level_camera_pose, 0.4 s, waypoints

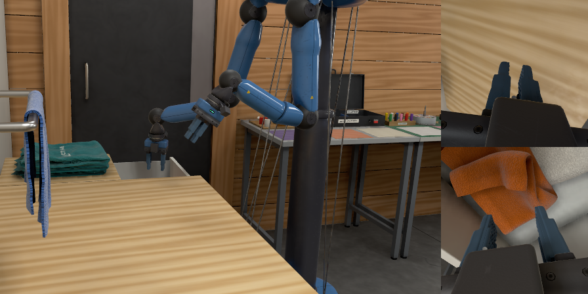R -258 608 2127, -2 100 1, -99 -2 10, 50. L -81 355 1619, -54 83 -16, 79 56 24, 14. Base. Camera 1384, 1 23 97, 100 -4 0
R436652782498600501401498510050 L480589655446583484579556524014 B500500500

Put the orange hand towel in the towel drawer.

R432656794503600491405500468050 L480589655446583484579556524015
